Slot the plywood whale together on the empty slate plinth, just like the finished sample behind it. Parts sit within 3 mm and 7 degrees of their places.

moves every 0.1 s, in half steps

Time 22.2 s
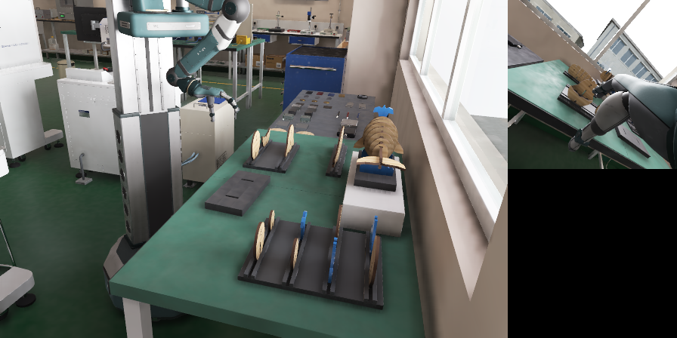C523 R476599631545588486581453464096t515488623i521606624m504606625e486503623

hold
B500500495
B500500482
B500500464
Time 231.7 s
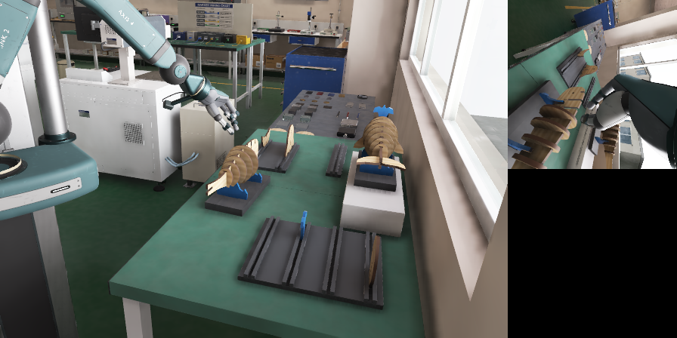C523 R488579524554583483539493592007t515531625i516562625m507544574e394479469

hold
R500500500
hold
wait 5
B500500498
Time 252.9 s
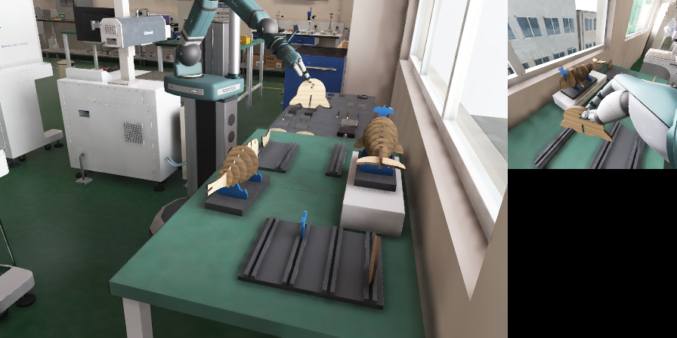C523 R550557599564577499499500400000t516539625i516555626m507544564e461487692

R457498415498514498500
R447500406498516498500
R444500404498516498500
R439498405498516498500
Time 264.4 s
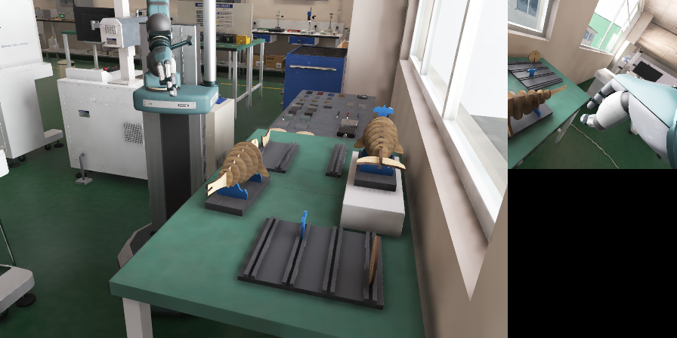C523 R448557530525594475497475403007t515531624i516563626m506544574e415471645

B576505570
B575505569
B573505567
B571505565
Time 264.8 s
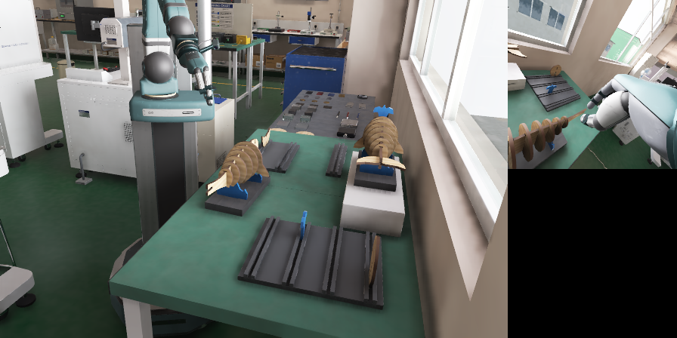C523 R473557512529594480515475404007t515531624i516563626m506544574e421471615

B568504561
B564504557
B559504554
B554503550
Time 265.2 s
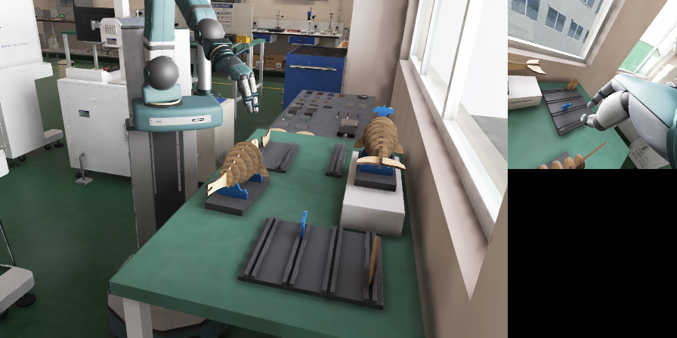C523 R504557496533594486533475409007t515531624i516563626m506544574e431471590

R500500502 B549503543
R498500500 B542502538
B536502532
B529502525
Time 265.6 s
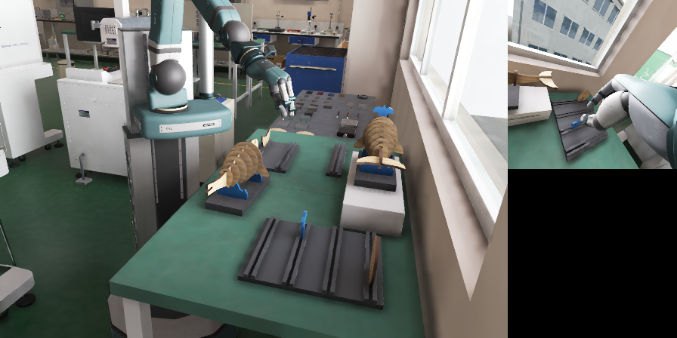C523 R524557489534594490544475414007t515531624i516563626m506544574e440471575

B522501519
R498500500 B514501511
B507501506
B502501506
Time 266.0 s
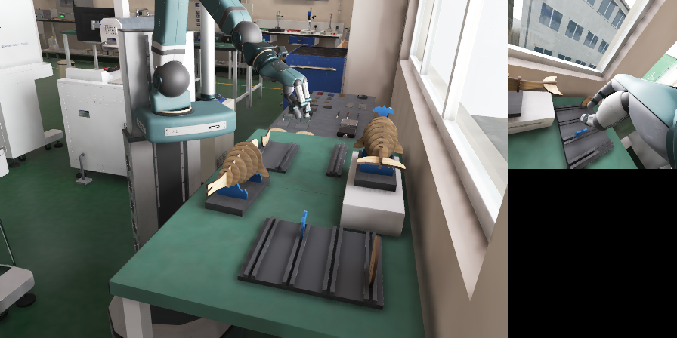C523 R531557487534594491547475415007t515531624i516563626m506544574e444471569

B500501514
B500501527
R502500500 B500501539
B500501549
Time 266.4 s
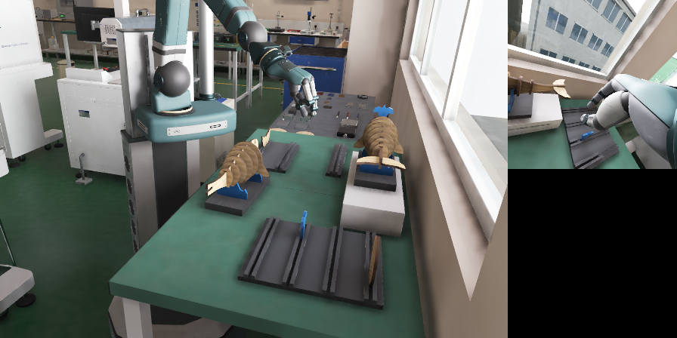C523 R537557493535594493552475418007t515531624i516563626m506544574e445471570

B500501558
R500498502 B500501566
B499501573
B499501578
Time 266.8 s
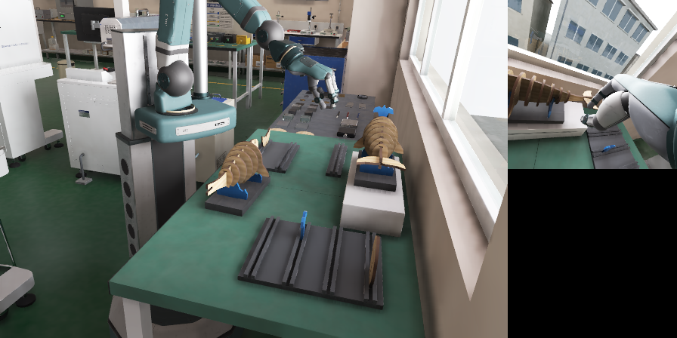C523 R553557514535594500566475429007t515531624i516563626m506544574e448471573

R500500502 B499501581
B500501583
B500501583
R500500500 B499501580
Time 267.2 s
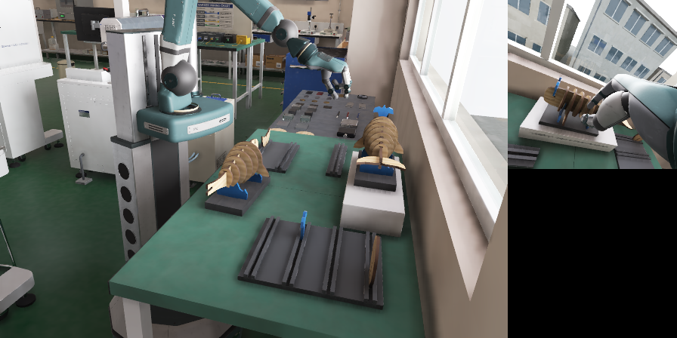C523 R567557545534594508581475447007t515531624i516563626m506544574e452471577

B499501576
B499501571
B499501565
B499501555
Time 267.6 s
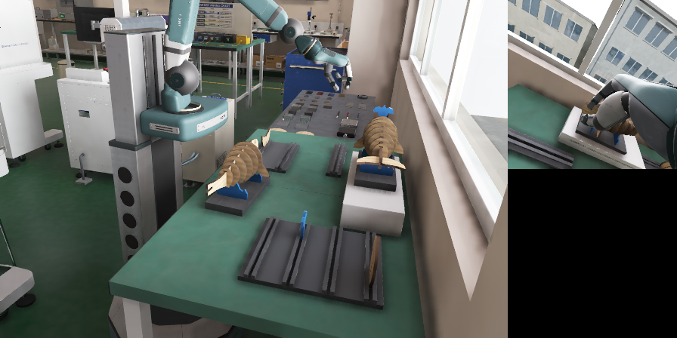C523 R573557574532594515590475464007t515531624i516563626m506544574e454471582

B499501546
R500500498 B499501534
B499502523
R500500498 B499502511
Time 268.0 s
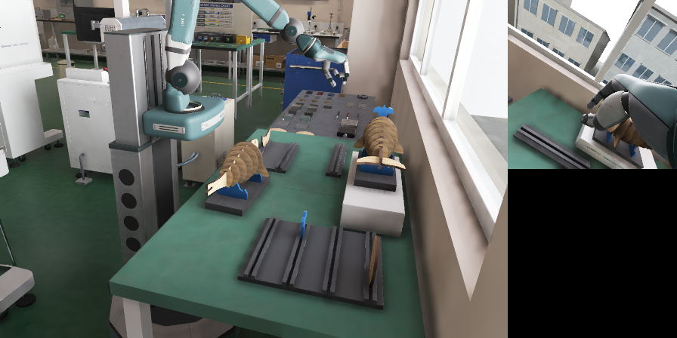C523 R574557589530594518593475474007t515531624i516563626m506544574e454471584

R500500498
hold
hold
hold
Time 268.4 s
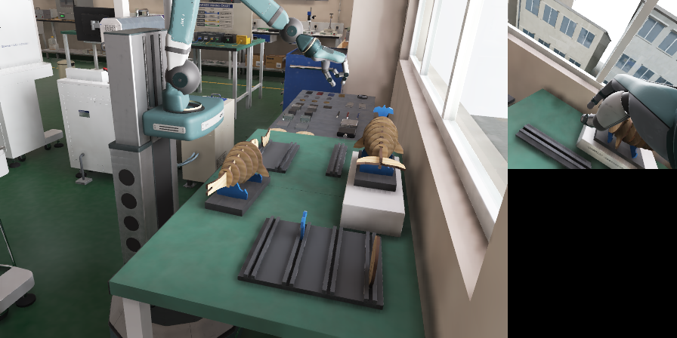C523 R574557589530594518593475474007t515531624i516563626m506544574e454471584

R512500481496500500500 B500500500
R524500460492502501500
R537500433488504503500
R545500416484504502500
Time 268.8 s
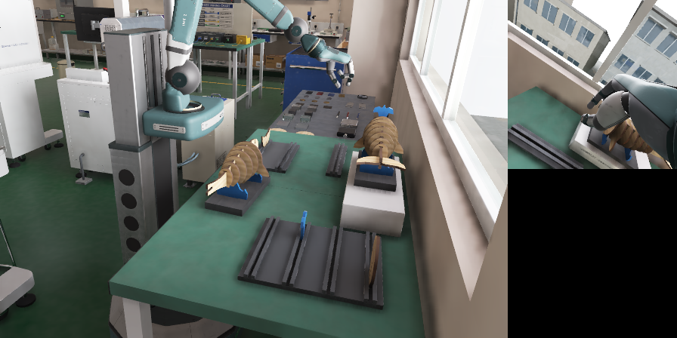C523 R578557582530595513593474474007t515531624i516563626m506544574e458472584

R546500402479504504500
R543500396479504504500
R539498391481504504500
R533498391481504504500
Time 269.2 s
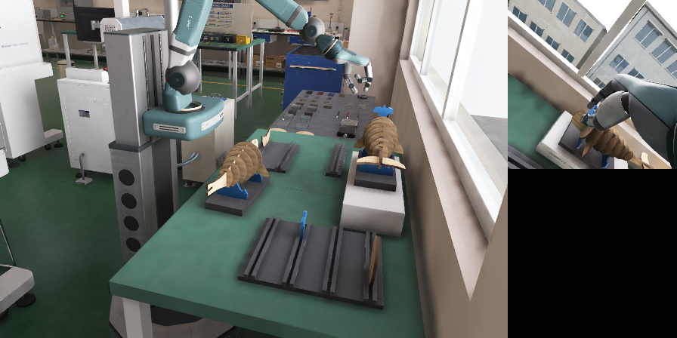C523 R586557564527596501593474476007t515531624i516563626m506544574e468474580

R530500388481504504500
R524500388481504506500
R520500385483504506500
R514500387483504506500
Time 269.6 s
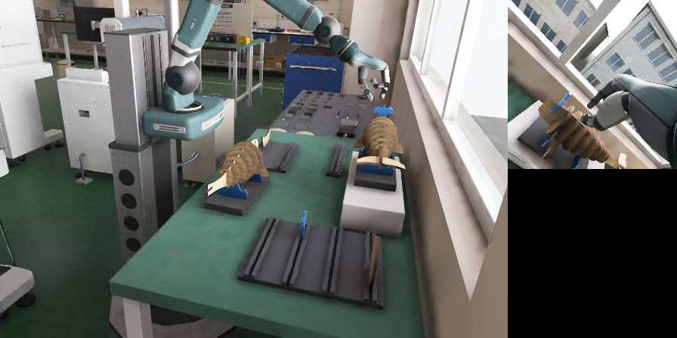C523 R592557539522597487594475476007t515531624i516563626m506544574e476477574

R510500386483504506500
R506498386483504506500
R502500386485504507500
R498500385485504509500
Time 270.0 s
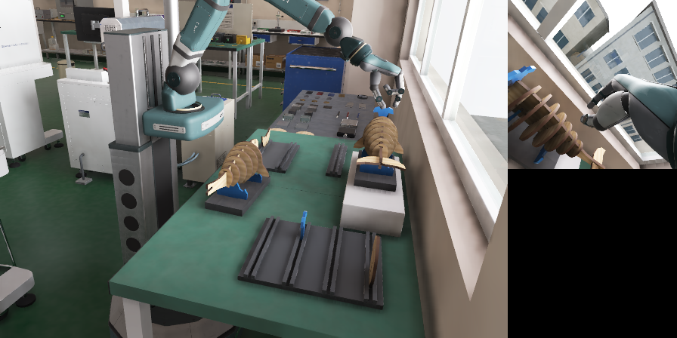C523 R594557516517596476595478476007t515531624i516563626m506544574e482481567

R494500387485504509500
R490500386485502509500
R486500386485502509500
R482500387487504509500
